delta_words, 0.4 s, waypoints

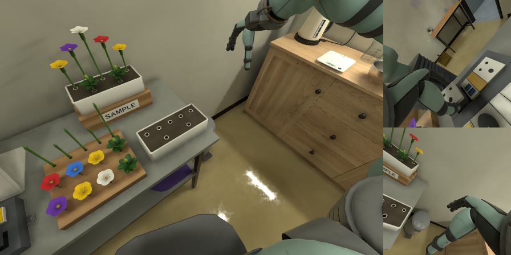R 135 225 409, 0 100 0, -30 0 95, 81, tips 13 -10 103, 18 89 104, 3 90 105. L -472 474 -4, 5 100 4, -62 0 78, 40, tips 12 -13 104, 17 -64 105, 3 -65 105. Base. Camera 551, 3 80 59, 100 -4 0

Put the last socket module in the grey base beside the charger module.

R right 0 L right 1 away 1 close 15t502479496i500514497m500507498 B500500500
